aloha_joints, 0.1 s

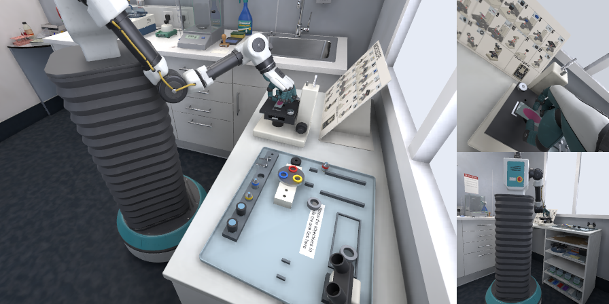R joints 20 6 89 -21 -84 45, 518 -346 947, -1 0 -100, 66 -75 -1, 11, tips 18 28 107, 17 64 108, 6 44 68, -10 42 60, -21 40 54. Torso joints 449. Base. Camera 32 -991 1382, 29 70 -65, 91 -41 -3
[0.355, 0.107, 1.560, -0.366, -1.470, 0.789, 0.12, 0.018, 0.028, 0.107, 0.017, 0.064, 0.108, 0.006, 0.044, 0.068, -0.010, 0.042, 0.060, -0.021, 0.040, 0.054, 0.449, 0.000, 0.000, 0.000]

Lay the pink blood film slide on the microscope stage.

[0.345, 0.114, 1.568, -0.351, -1.454, 0.791, 0.00, 0.018, 0.030, 0.105, 0.018, 0.060, 0.106, 0.006, 0.044, 0.068, -0.010, 0.042, 0.060, -0.021, 0.040, 0.054, 0.449, 0.000, 0.000, 0.000]
